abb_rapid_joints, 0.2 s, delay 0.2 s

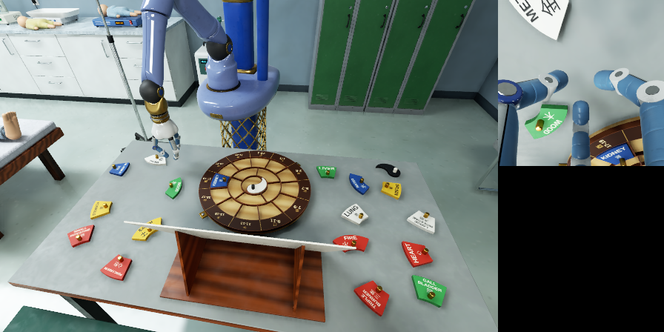R joints 11 38 7 114 -5 30 -120, 476 -30 66, -2 3 -100, -49 87 3, 30, tips 0 -23 147, 20 12 146, -20 11 146. Torso joints 577. Base. Camera 1088 534 659, -70 -29 -65, -35 93 -3
MoveAbsJ [10.8,37.6,7.0,113.7,-5.4,30.0,-120.1], vmax, fine, tool0;
g_MoveTo 29.9;
Set_thumb [0.0,-23.0,146.7];
Set_index [19.7,11.6,146.5];
Set_middle [-19.9,11.3,146.2];
Set_torso [577.2];
Set_base [0.0,0.0,0.0];

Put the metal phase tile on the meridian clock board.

MoveAbsJ [24.1,40.3,9.8,112.4,-12.3,28.9,-138.8], vmax, fine, tool0;
g_MoveTo 30.2;
Set_thumb [0.0,-22.6,146.8];
Set_index [19.6,11.9,146.5];
Set_middle [-20.1,11.3,146.1];
